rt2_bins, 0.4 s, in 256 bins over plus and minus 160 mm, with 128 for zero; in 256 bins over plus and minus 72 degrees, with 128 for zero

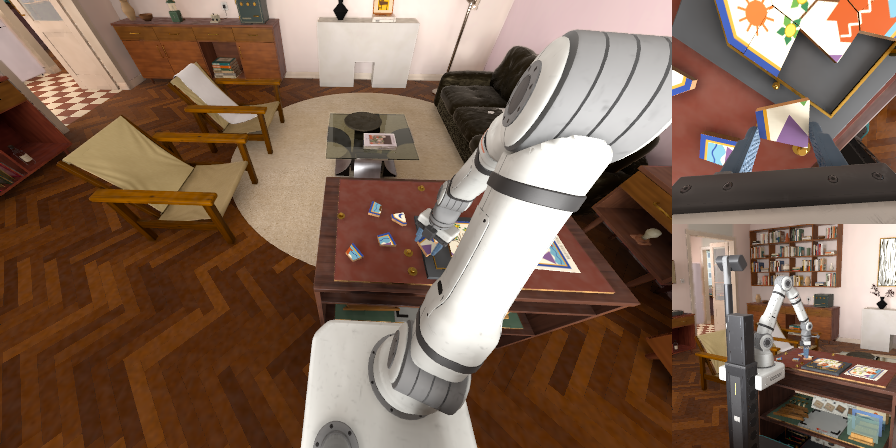R 422 -124 906, 0 1 -100, -76 -65 0, 57. Base. Head 3 52. Camera -1 154 1530, 62 3 -78, 5 -100 0

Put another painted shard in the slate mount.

0 134 91 122 128 128 185 130 128 128 128 128 128
